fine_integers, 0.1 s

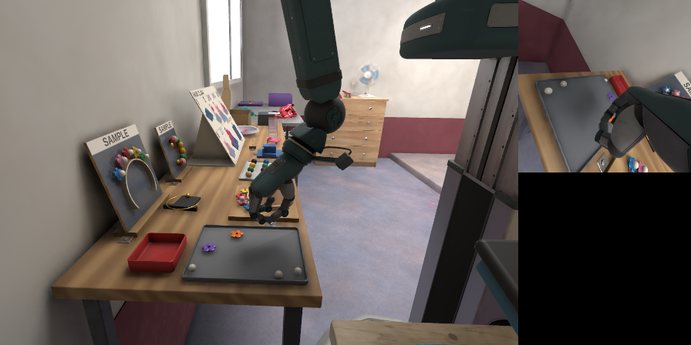R 398 168 44, 1 -9 -100, 85 52 -4, 0, tips 18 40 106, 19 51 108, 6 44 72. Base. Camera 340 659 327, 15 -93 -34, -99 -17 1
39758,16775,4369,15115,26942,-1130,0,1778,3988,10629,1914,5120,10801,626,4358,7204,0,0,0

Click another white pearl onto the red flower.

39792,16725,4349,15080,26943,-1150,0,1799,4206,10502,1947,4900,10746,626,4358,6904,13,0,-3
